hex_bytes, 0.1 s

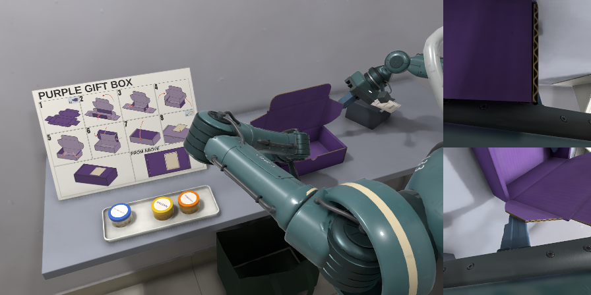R 345 603 950, -66 75 6, -72 -62 -31, 0. L 118 703 839, -29 71 64, -95 -12 -30, 12. Base. Camera 1569, -1 62 78, 100 1 0

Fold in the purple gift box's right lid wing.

85286B82680180780DFEE800800800800800800E87800800800
